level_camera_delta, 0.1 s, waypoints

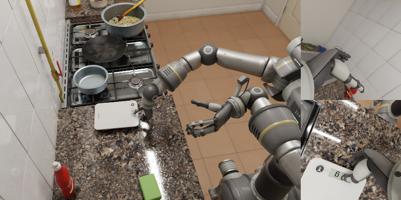R -65 1070 853, -72 68 13, 67 73 -12, 36, tips 13 15 105, 19 64 105, 5 63 105, -8 34 56, -18 33 50. L 116 603 484, -97 11 22, 23 4 97, 81, tips 13 10 103, 18 -89 104, 3 -90 105, -11 -90 102, -24 -88 86. Camera 2011, 0 75 67, 100 1 0

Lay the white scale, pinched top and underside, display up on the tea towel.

R512500498501500505501t500500500i500500500m500500500r500500500l500500500 L500500501500500500500
